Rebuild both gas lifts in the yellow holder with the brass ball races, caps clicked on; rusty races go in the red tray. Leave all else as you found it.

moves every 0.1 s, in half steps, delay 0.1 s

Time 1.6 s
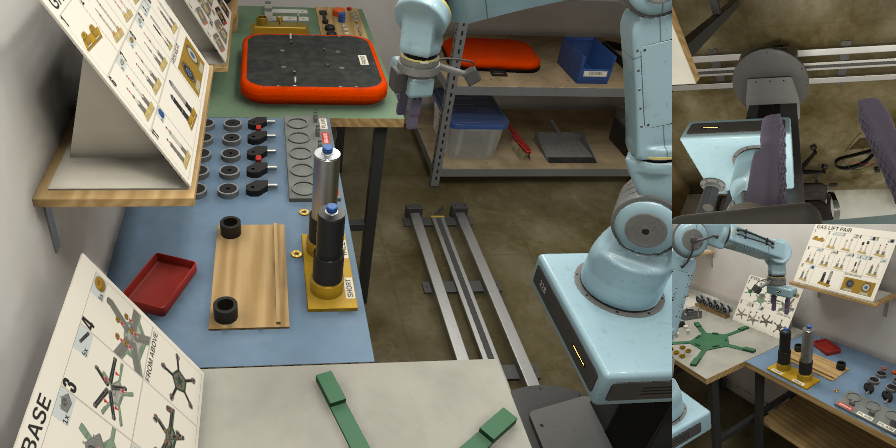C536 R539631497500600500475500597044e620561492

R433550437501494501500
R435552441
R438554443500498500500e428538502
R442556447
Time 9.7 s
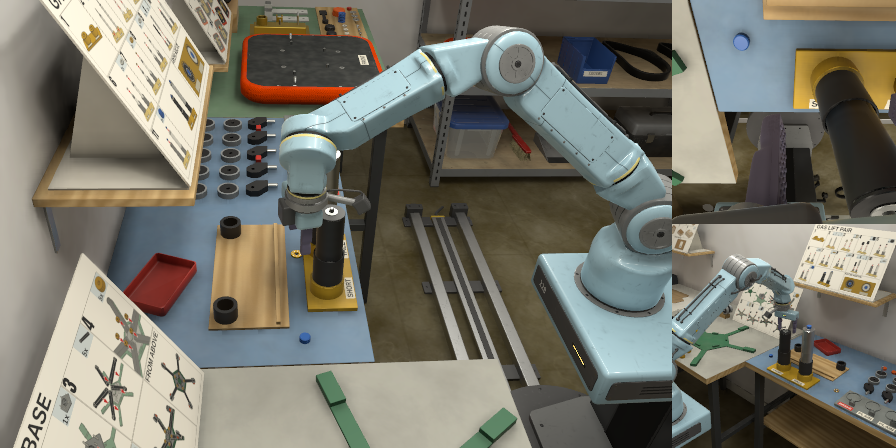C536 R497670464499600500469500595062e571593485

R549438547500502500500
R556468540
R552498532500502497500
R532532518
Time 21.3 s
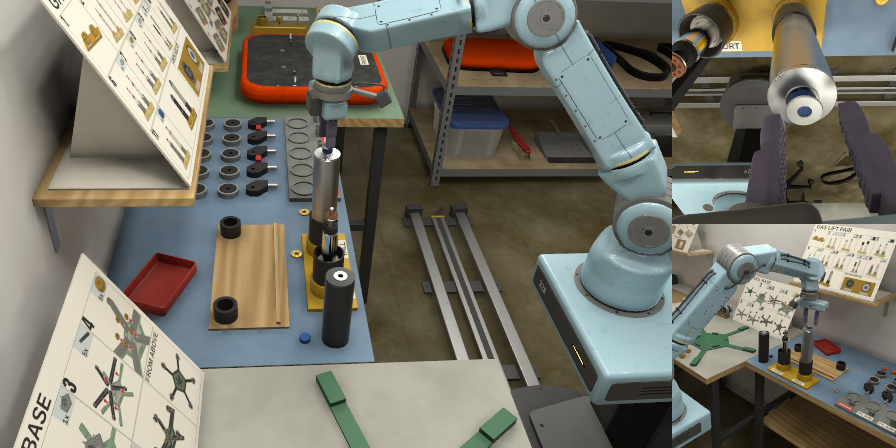C536 R507646509500600500471500596033e587581504

R510498433
R510522417
R509542410e495498476
R506556413
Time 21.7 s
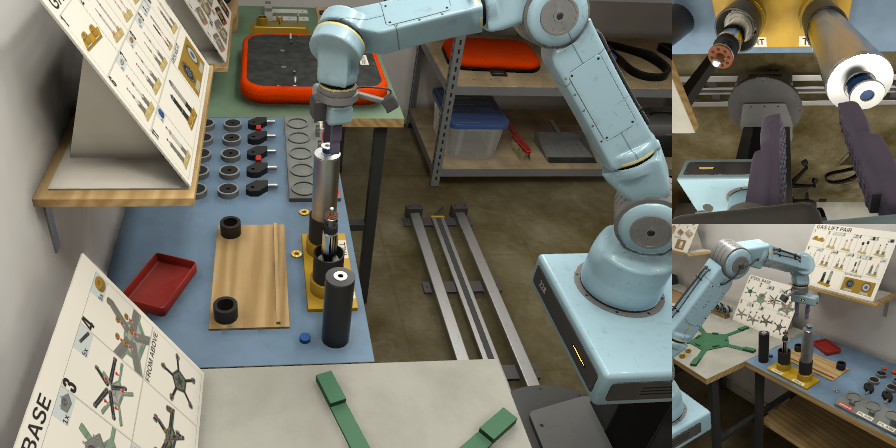C536 R509644495500600500471500596033e589578498

R504566430
R503572449
R500568473
R497556494
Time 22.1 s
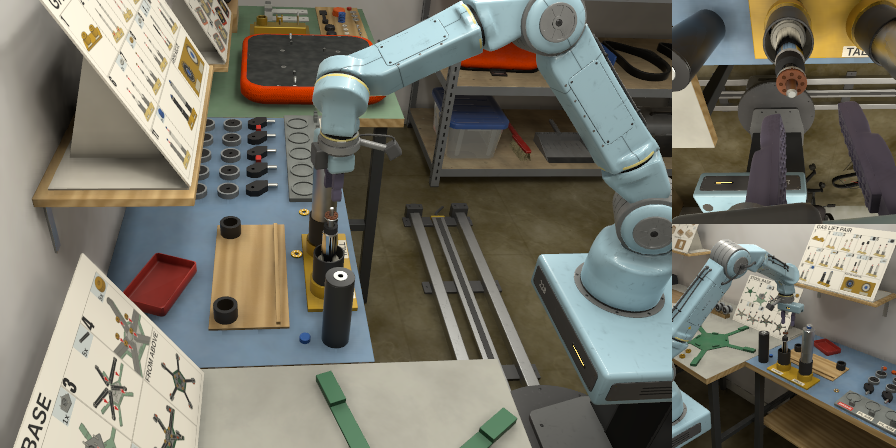C536 R510659480500600500471500596033e585580494

R500538503
R500518503
hold
hold
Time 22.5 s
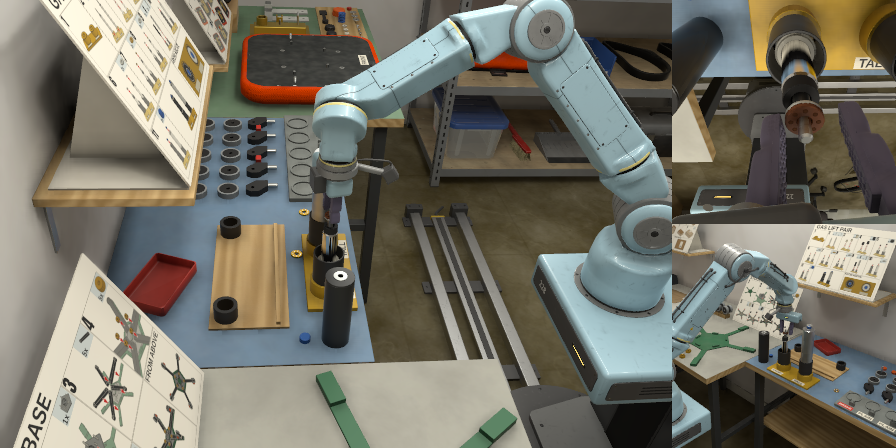C536 R509667479500600500471500596033e582582494

hold
R500498500500500500486
hold
hold
hold
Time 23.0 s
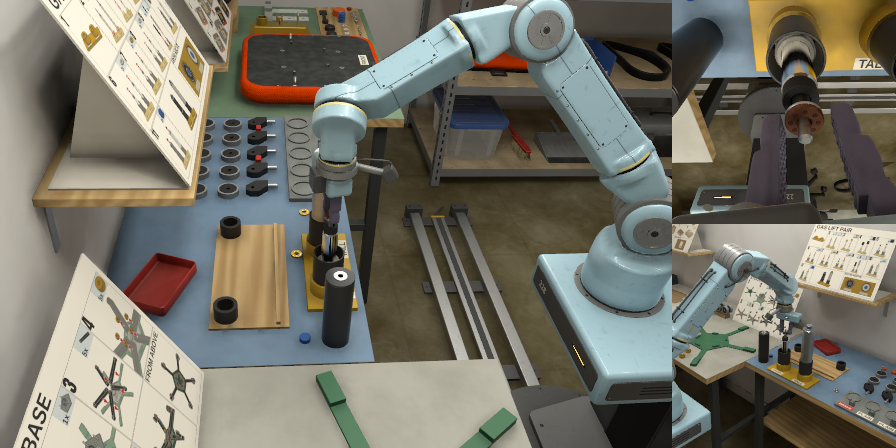C536 R509667479500600500471500596023e582582494

hold
R500500500500500500494
R500486500
R500460500
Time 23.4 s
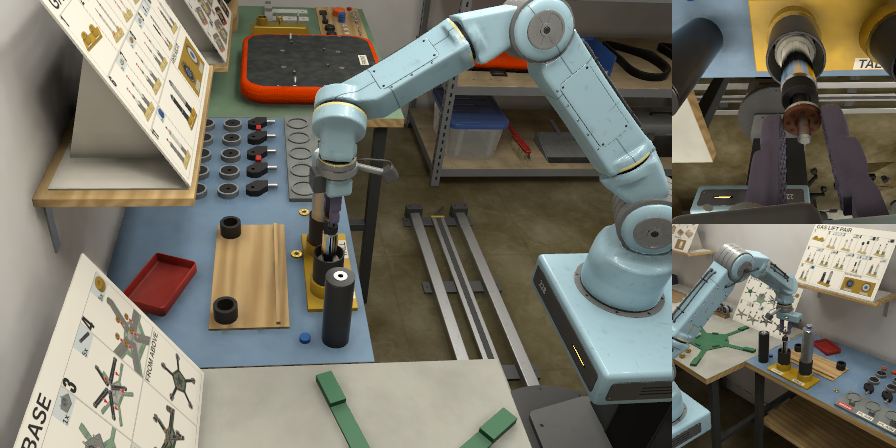C536 R509667479500600500471500596023e582582494

R496442499501496501500
R487442496502490504500
R464458495505476507500
R434484489509458511500
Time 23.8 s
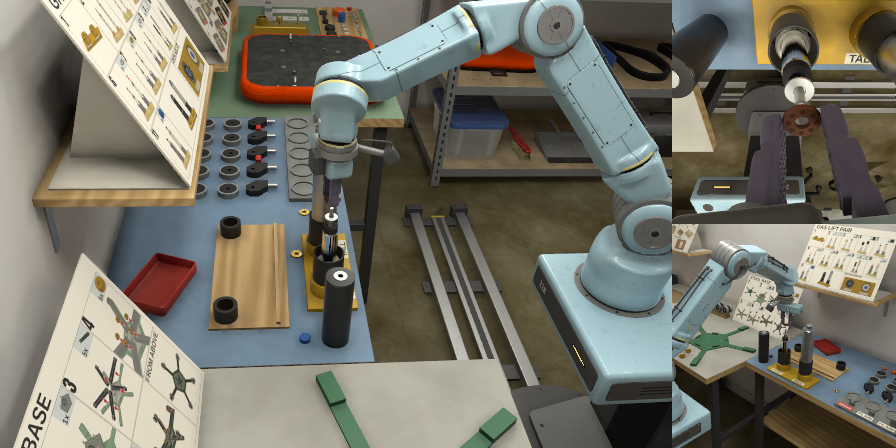C536 R508657479498600501468499595023e585580493

R417510487513448515500
R419526491518444519500
R428532496521442519500
R433538496522440517500
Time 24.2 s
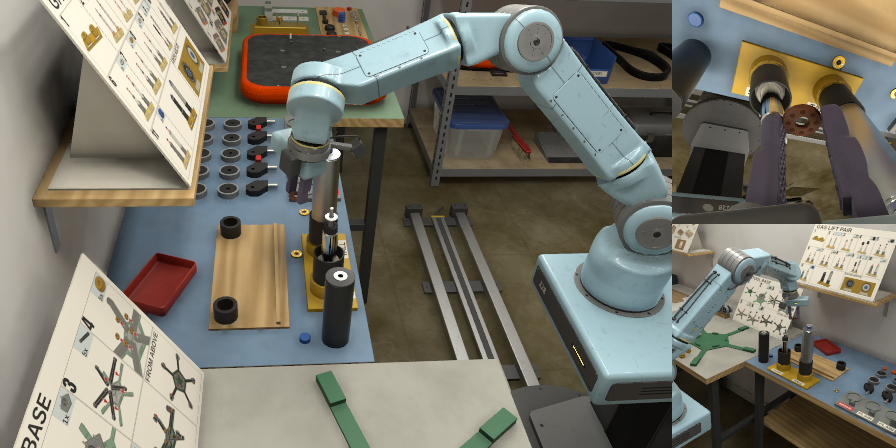C536 R492657477487599508437485576023e577587490

R440540497525442514500
R445538498528442514500
R445540498529442513500
R448540501532444513500e474532496
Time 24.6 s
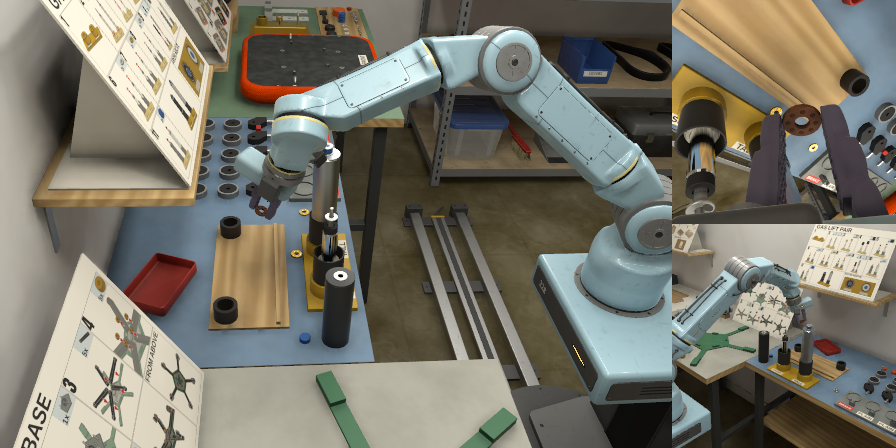C536 R479665476470594516413466537023e570595488

R450540501534446510500
R449540500536446508500
R449540500539448508500
R449542502541450508500
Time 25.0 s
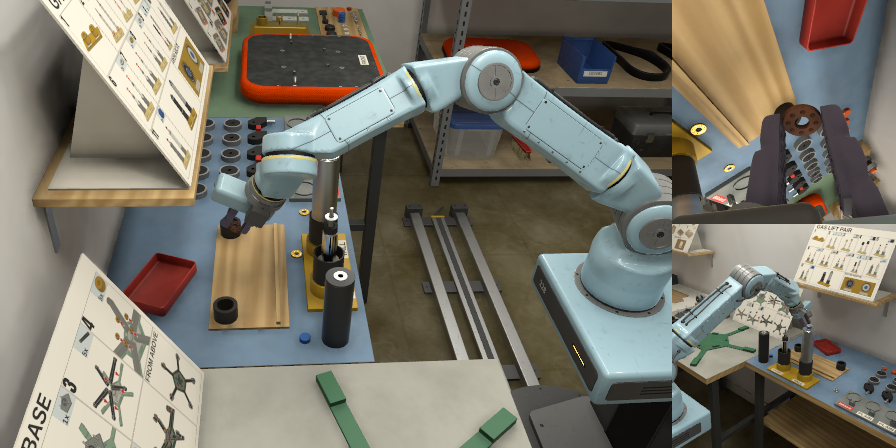C536 R469672476458588523410457496023e564602486

R448544501544450505500
R446544500545452504500
R443544500545454504500
R441546500548456503500
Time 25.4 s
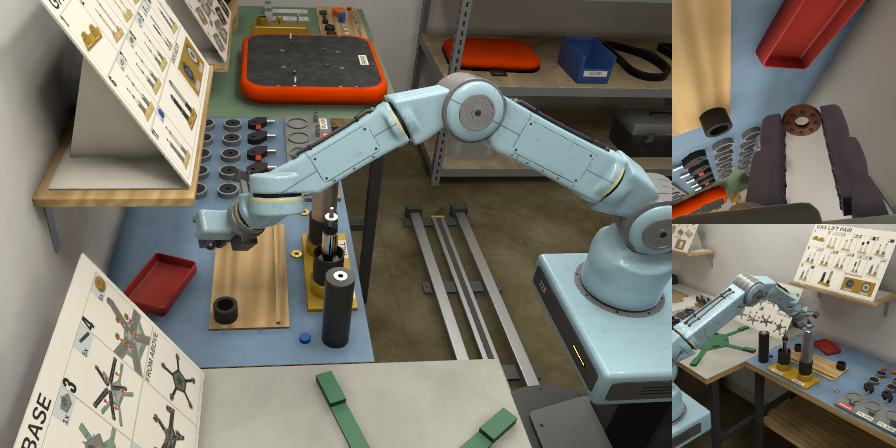C536 R456683476442575532424465445023e558612480

R435552503550458502500
R429556500550462499500
R436554502543470501500
R455548502526482502500
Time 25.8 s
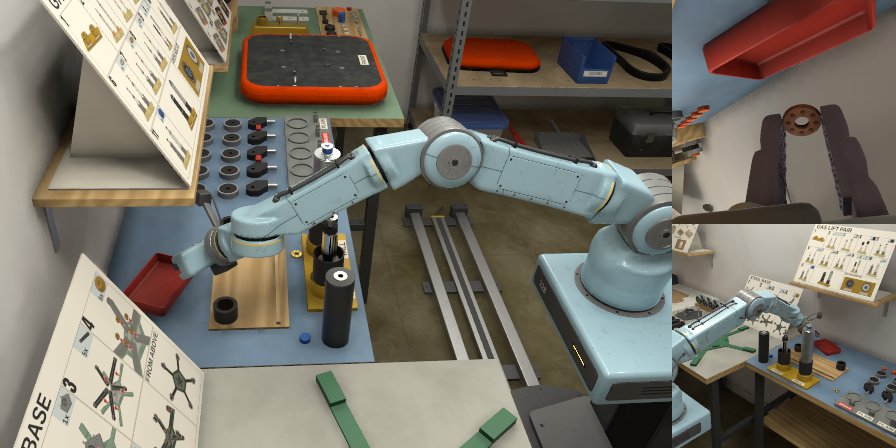C536 R442693476431563537446491416023e551632473

R475530504513490501500
R489516503
hold
hold
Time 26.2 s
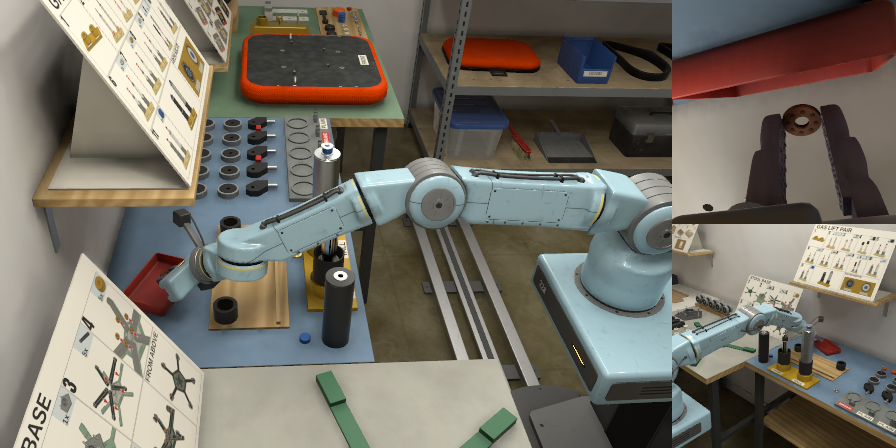C536 R435700477428558539454502411023e549646471

hold
R496512504
R492526506
R490532505
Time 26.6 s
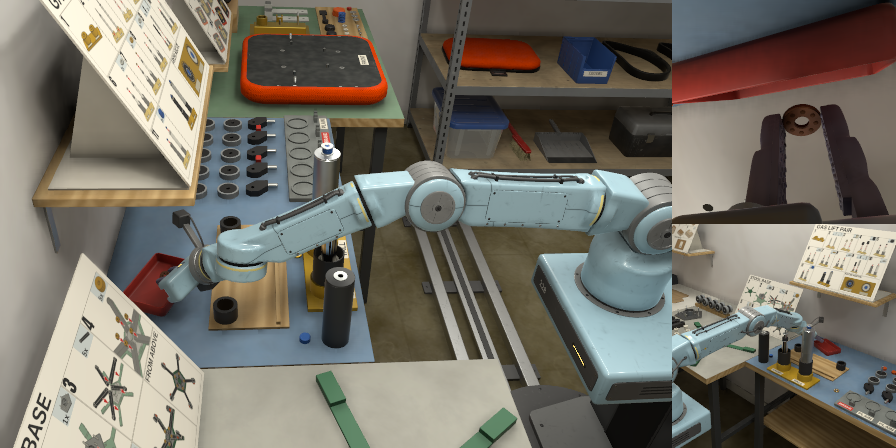C536 R435702477428558538454502411023e548647471

R492524503
R494512503
hold
R500500500
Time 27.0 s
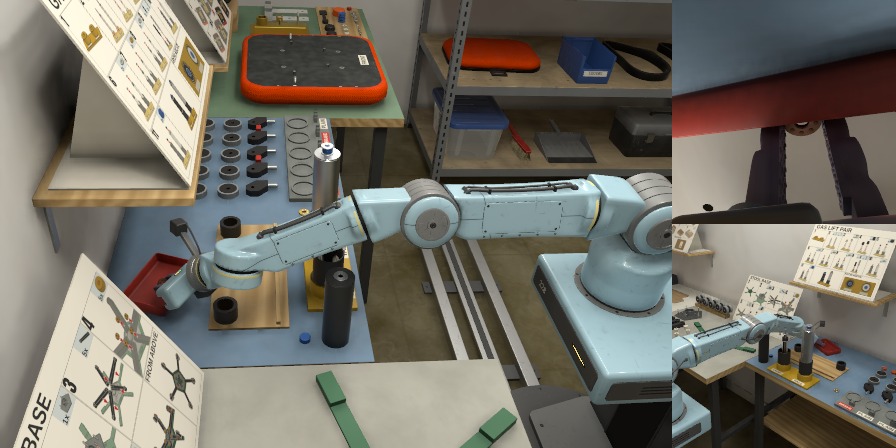C536 R433706478428557538454502411023e548656470

hold
R500502500500500500511
R500500500
hold
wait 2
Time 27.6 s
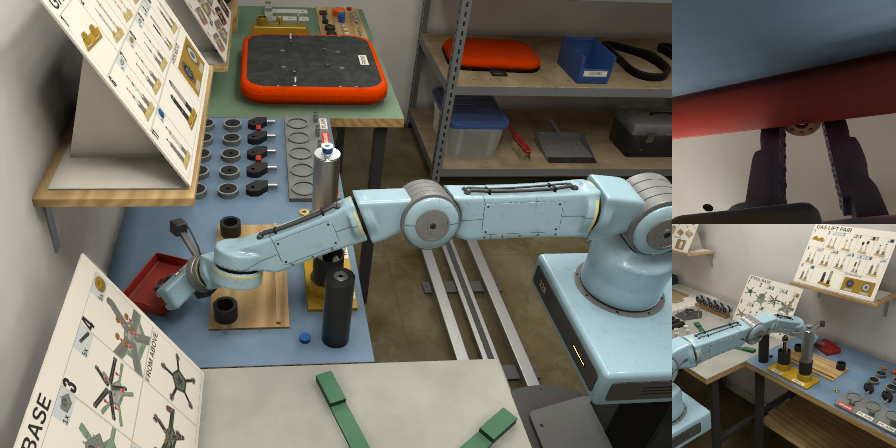C536 R433706478428557538454502411023e548656470

hold
hold
hold
R501496499500500500495
